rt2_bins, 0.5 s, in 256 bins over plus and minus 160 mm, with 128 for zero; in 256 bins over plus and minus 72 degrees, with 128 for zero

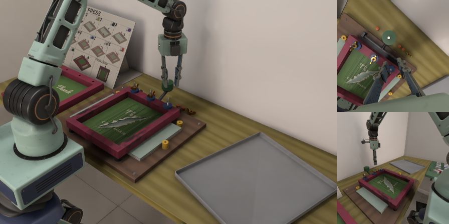R 571 -57 952, 1 0 -100, 79 -61 1, 31. Base. Camera -386 -770 1621, 66 50 -56, 62 -79 3

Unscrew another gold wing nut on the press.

0 94 171 109 128 128 75 198 128 128 128
